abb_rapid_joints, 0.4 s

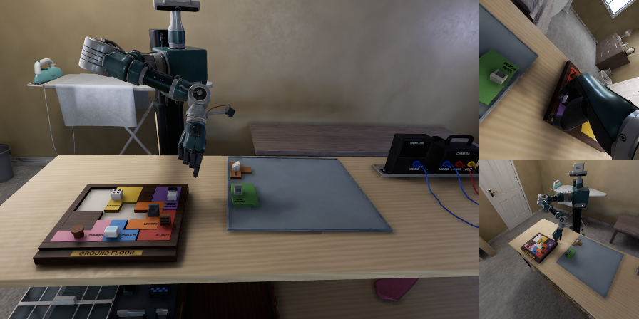R joints 111 42 -123 100 64 -76 95, 601 -225 101, -6 -8 -99, 83 -56 -1, 23, tips 15 20 124, 15 73 126, 6 43 74, -10 40 66, -21 39 59. Torso joints 620. Base. Camera 1285 -594 531, -70 55 -45, 60 80 4
MoveAbsJ [111.0,42.4,-122.5,100.0,64.2,-75.8,94.7], vmax, fine, tool0;
g_MoveTo 23.5;
Set_thumb [14.9,19.8,124.5];
Set_index [15.4,73.4,125.8];
Set_middle [6.1,43.2,73.8];
Set_ring [-9.6,39.8,65.7];
Set_little [-21.2,38.9,59.4];
Set_torso [619.8];
Set_base [0.0,0.0,0.0];

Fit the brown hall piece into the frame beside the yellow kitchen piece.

MoveAbsJ [109.5,30.2,-119.2,102.4,68.1,-84.2,105.4], vmax, fine, tool0;
g_MoveTo 23.6;
Set_thumb [15.0,19.7,124.5];
Set_index [15.3,73.3,125.8];
Set_middle [5.8,43.5,73.6];
Set_ring [-9.6,39.8,65.8];
Set_little [-20.5,38.9,58.6];
Set_base [0.1,0.1,0.0];
